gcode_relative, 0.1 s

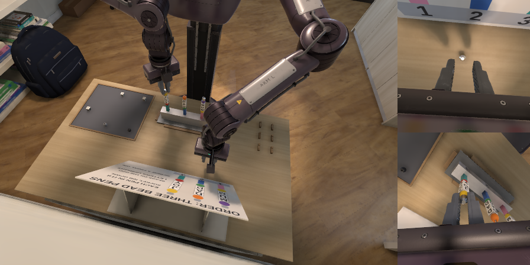R 337 -62 248, 0 0 -100, -70 72 0, 11. L 517 156 114, 0 0 -100, 0 -100 0, 28. Base. Camera 799 142 786, -50 -7 -86, -22 97 5

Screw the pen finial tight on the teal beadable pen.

T1 G91 G1 X0.3 Y-0.3 Z0.3 A0.0 B0.1 C-3.1 S0.0
